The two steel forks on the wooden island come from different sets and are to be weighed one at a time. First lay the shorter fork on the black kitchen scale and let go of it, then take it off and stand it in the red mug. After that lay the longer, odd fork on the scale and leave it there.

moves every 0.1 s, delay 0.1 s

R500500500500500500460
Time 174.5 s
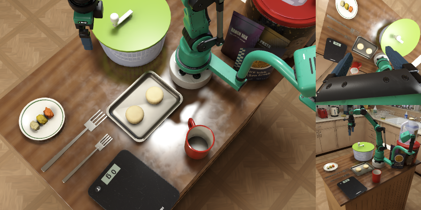C568 R462661359493600506501494600076

R499503497499503501460
R498507493497508502460
R497514487493517504460
R494522480489526506500
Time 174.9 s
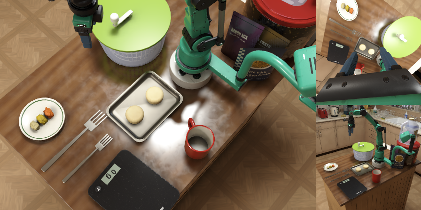C568 R462663357492600504509497600040

R492530473486533507500
R492536470483537506500
R492540468480539505500
R491543468479539503500
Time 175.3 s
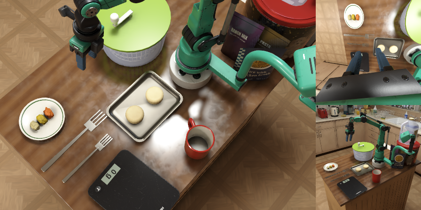C568 R459677345481597488555521581032

R491544469478538501500
R491545469477537500500
R492544471477534498500
R492545471476533496500
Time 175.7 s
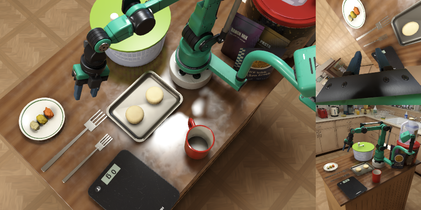C568 R455696332468590471586540530032

R492546471475532495500
R493545472475530494500
R493545473474528493500
R493547473474527492500
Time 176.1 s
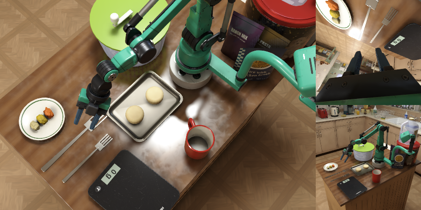C568 R451718317457578454590531468032

R494544477476524492500
R495540480479520492500
R496531485483515493500
R498522490489510495500
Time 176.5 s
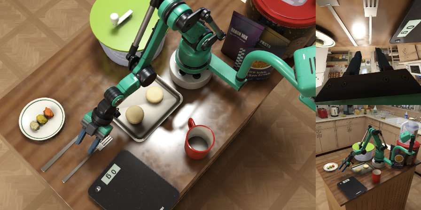C568 R449734309451568446578508438032

R499513495494505497500
hold
hold
R500501499
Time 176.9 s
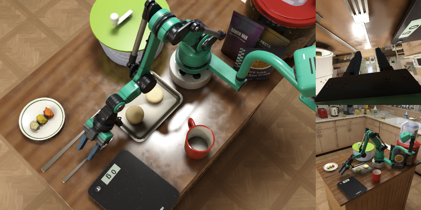C568 R448738307449566444574500433032

R498505498500500500500
R497510496
R497517496
R497521496
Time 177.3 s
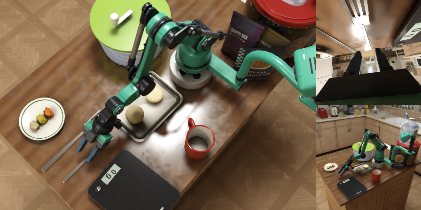C568 R448742306449565444574500433032

R498519497
R500513498
R500507500
hold
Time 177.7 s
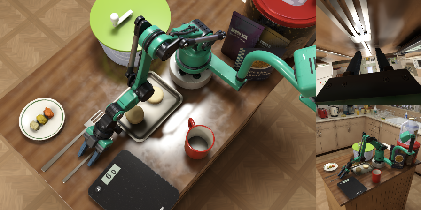C568 R447749305449565444574500433032

hold
R500500500500501500467
hold
hold
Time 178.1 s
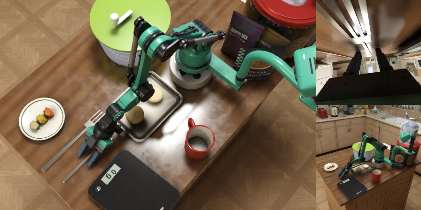C568 R447749305449565444574500432032

hold
hold
hold
hold
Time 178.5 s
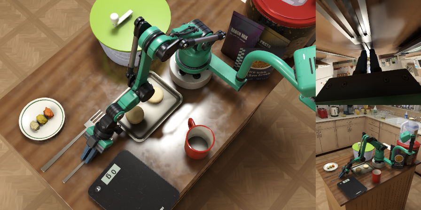C568 R447749305449565444574500432007

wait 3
R500494500500499500500
R502488498
R507482494500496500500
R514477490500493500500
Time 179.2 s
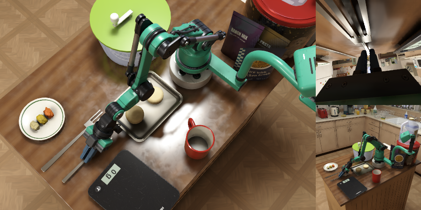C568 R447746305449565444574500433006

R523478483500489500500
R531483477500485500500
R536489474500483500500
R537494473500482500500
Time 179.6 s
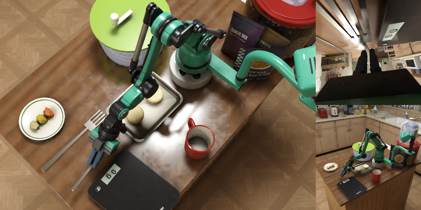C568 R459737297461566436585500448006

R537497473500482500500
R538499473500482500500
R537503474499482500500
R536507475499482500500
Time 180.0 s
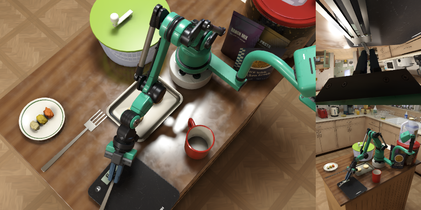C568 R473736287476566429595500469006

R530512479500485500500
R523516484500489499500
R513516492500494499500
R505514497
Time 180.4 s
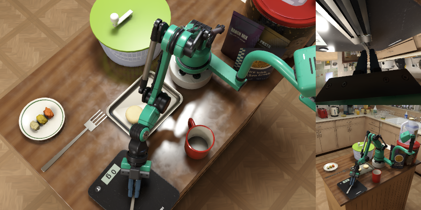C568 R487742277493565425600500491006

R501508499500499500500
hold
hold
R500500500
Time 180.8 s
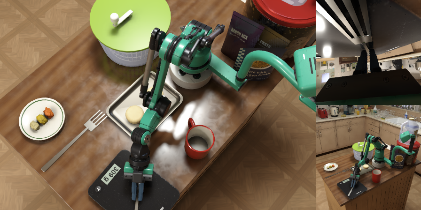C568 R487744277494565424600500493006

hold
hold
hold
R500500500500500500526
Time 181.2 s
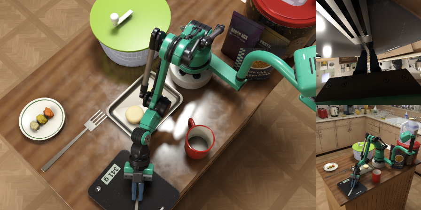C568 R487744277494565424600500493006

hold
hold
hold
hold
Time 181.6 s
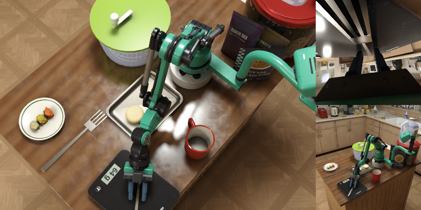C568 R487744277494565424600500493033

R500497501
R500493501
R500488505
R501484509
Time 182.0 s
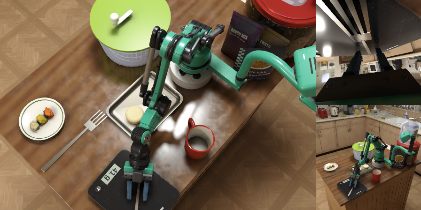C568 R487743277494565424600500493032

R501485509
R500489508
hold
R500499501
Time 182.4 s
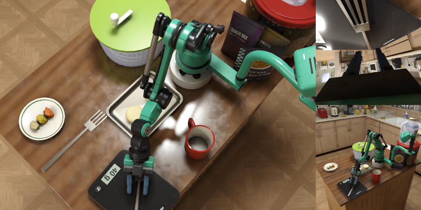C568 R487737281494565424600500492032

hold
hold
R500503501499500500500
R500507501498500500500
R500513501497500500500
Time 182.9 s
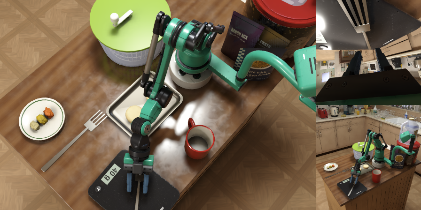C568 R487737281494564424600500493032

R500516501497500501500
R499515501498500501500
R500511501
hold
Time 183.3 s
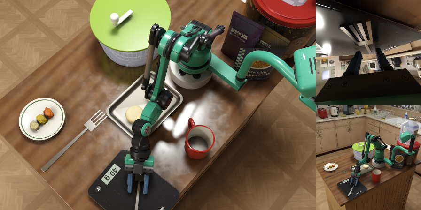C568 R487744282494562421600500493032

R500501500
hold
R500501500500500500468
hold
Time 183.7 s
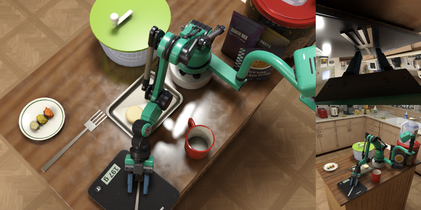C568 R487744282494561421600500492032

hold
hold
hold
hold
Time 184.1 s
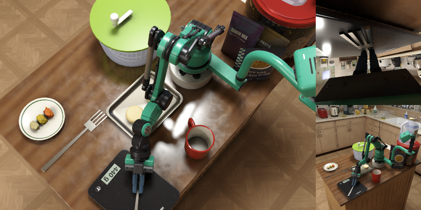C568 R487744282494561421600500492006

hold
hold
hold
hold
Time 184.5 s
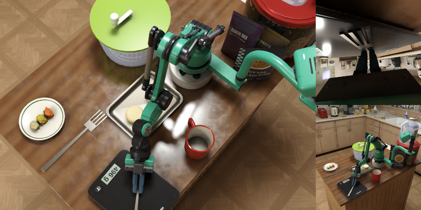C568 R487744282494561421600500492006

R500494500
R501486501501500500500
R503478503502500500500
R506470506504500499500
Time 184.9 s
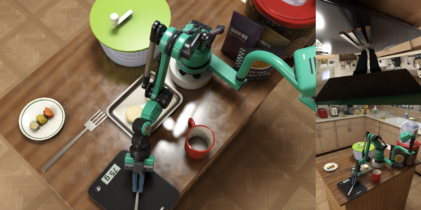C568 R488739283494563422600500492007

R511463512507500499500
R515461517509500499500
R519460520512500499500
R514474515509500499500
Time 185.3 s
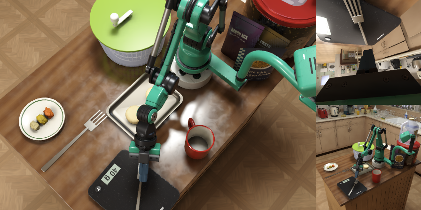C568 R493725288495571430600500492000

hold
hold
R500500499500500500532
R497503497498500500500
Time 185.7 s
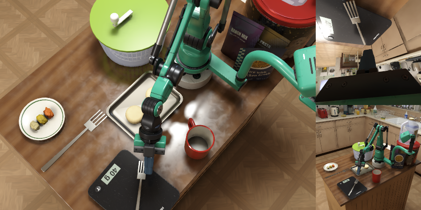C568 R495720291495575434600500492000

R494507493496500500500
R490516488493501501500
R487524485491501501500
R488532487492501501500
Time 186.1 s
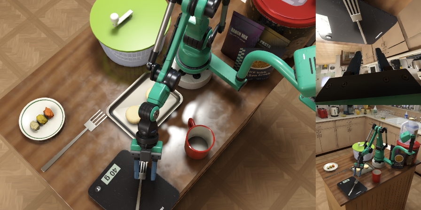C568 R492725287494570429600500492032

R492535491495500501500
R496534494497500501500
R498529497
R500521499
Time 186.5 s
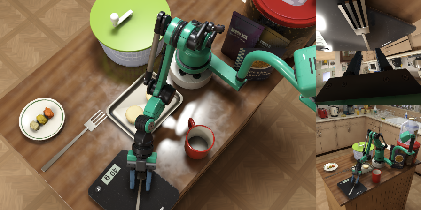C568 R489739283493564424600500491032

R500514500
R500507500
hold
hold
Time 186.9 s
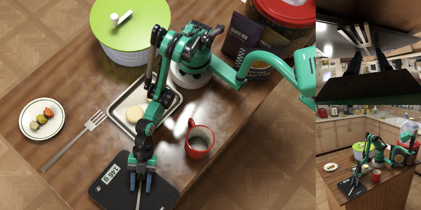C568 R489744283493564424600500491032

R500501500500500500468
hold
hold
hold
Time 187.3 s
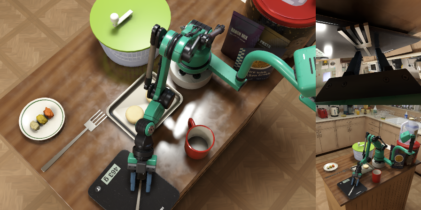C568 R489744283493564424600500491032

hold
hold
hold
hold
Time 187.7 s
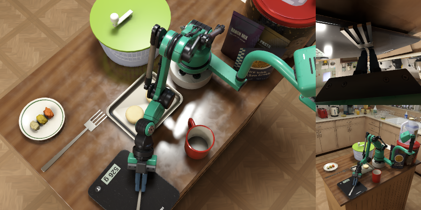C568 R489744283493564424600500491006

hold
hold
R500494500
R500486501501500500500
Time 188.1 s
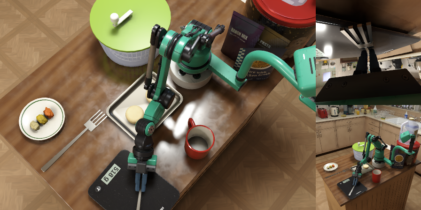C568 R489744283493564424600500491006

R503478503502500500500
R506471506504500499500
R510464511507500499500
R514460516509500499500
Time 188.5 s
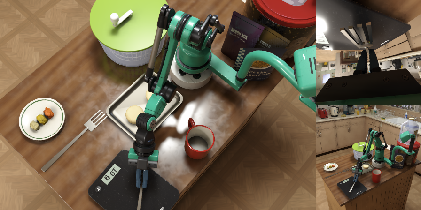C568 R491734285494568427600500491006

R519458521512500499500
R522460524514500499500
R525462527516500498500
R526464530517500498500
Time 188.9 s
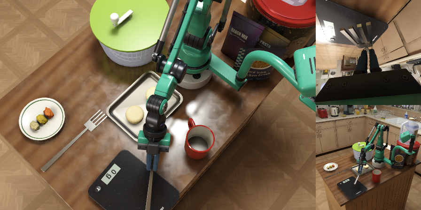C568 R499716294495580441600500491006

R527467531518500498500
R528469532519500498500
R528472532519500498500
R528476532519500498500
